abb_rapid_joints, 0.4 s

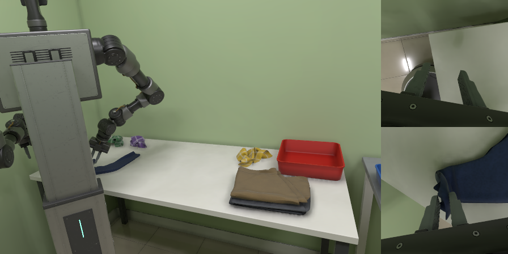R joints 40 39 -103 113 -18 -39 -38, 297 -103 70, 15 47 -87, -28 -82 -50, 18. L joints -1 2 -13 112 -8 -99 42, 426 180 132, 21 0 -98, 34 -94 8, 50. Torso joints 931. Base. Camera -1159 -72 636, 88 -38 -30, -42 -91 -8
T_ROB_R: MoveAbsJ [39.6,39.2,-102.8,112.6,-17.7,-38.9,-38.3], vmax, fine, tool0;
T_ROB_R: g_MoveTo 17.9;
T_ROB_L: MoveAbsJ [-1.0,1.6,-13.4,111.7,-8.2,-98.7,41.6], vmax, fine, tool0;
T_ROB_L: g_MoveTo 50.1;
Set_torso [931.3];
Set_base [0.0,0.0,0.0];

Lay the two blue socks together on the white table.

T_ROB_R: MoveAbsJ [49.8,21.9,-103.2,108.5,-57.4,-45.5,1.4], vmax, fine, tool0;
T_ROB_L: MoveAbsJ [-1.0,1.6,-13.3,111.5,-8.2,-98.4,41.5], vmax, fine, tool0;
Set_torso [932.5];
